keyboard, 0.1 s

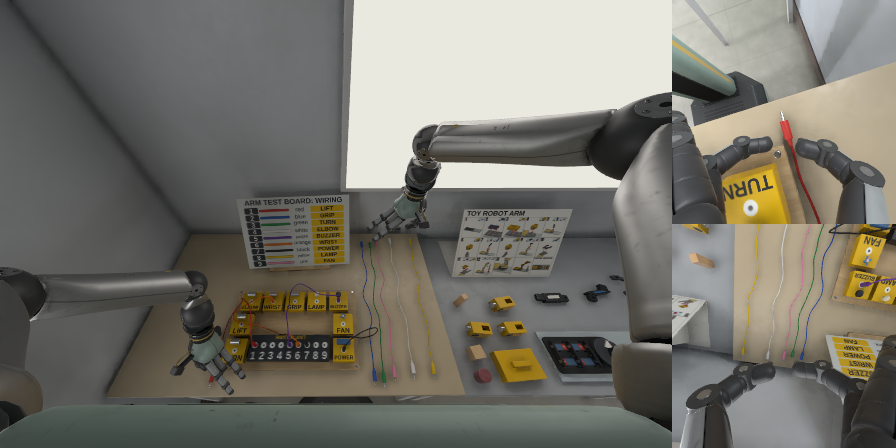R 214 556 462, 0 100 0, -97 0 -25, 16, tips 0 -18 129, 23 103 129, 0 16 130, -23 103 129. L -380 805 107, -5 88 -46, -93 13 35, 23, tips 0 21 129, 23 -103 129, 0 -19 131, -23 -103 129. Base. Head 0 49. Camera 843, 0 75 66, 100 0 0

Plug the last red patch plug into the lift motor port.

L> f8 s2 q1
